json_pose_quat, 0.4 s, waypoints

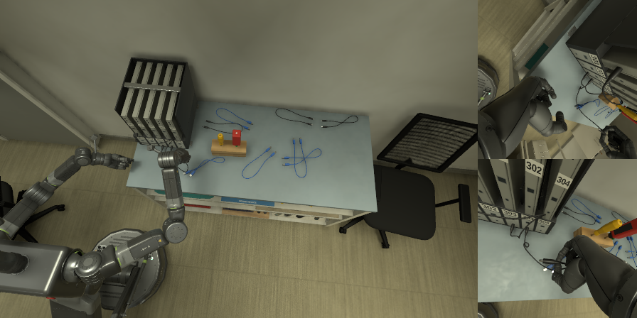R 557 -430 153, -19 21 -96, 90 -35 -26, 0, tips 16 40 106, 19 55 108, 7 45 62, -10 43 56, -22 42 51. L 559 -185 110, 0 -100 -8, -28 -8 96, 18, tips 17 -24 106, 17 -70 107, 6 -43 74, -10 -40 66, -21 -39 59. Base. Camera 152 -770 1354, 35 3 -93, 10 -99 1
{"right": {"position": [0.557, -0.430, 0.153], "rotation": [0.143, -0.820, -0.554, 0.020], "gripper": 0.000, "thumb": [0.016, 0.040, 0.106], "index": [0.019, 0.055, 0.108], "middle": [0.007, 0.045, 0.062], "ring": [-0.010, 0.043, 0.056], "little": [-0.022, 0.042, 0.051]}, "left": {"position": [0.559, -0.185, 0.110], "rotation": [0.672, 0.727, -0.103, 0.094], "gripper": 0.018, "thumb": [0.017, -0.024, 0.106], "index": [0.017, -0.070, 0.107], "middle": [0.006, -0.043, 0.074], "ring": [-0.010, -0.040, 0.066], "little": [-0.021, -0.039, 0.059]}, "base": [0.000, 0.000, 0.000]}

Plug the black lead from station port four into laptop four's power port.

{"right": {"thumb": [0.018, 0.045, 0.103], "index": [0.019, 0.050, 0.105], "ring": [-0.010, 0.043, 0.055]}, "left": {"position": [0.580, -0.203, 0.124], "rotation": [0.547, 0.745, -0.334, 0.182], "thumb": [0.016, -0.024, 0.106], "middle": [0.006, -0.044, 0.074]}}
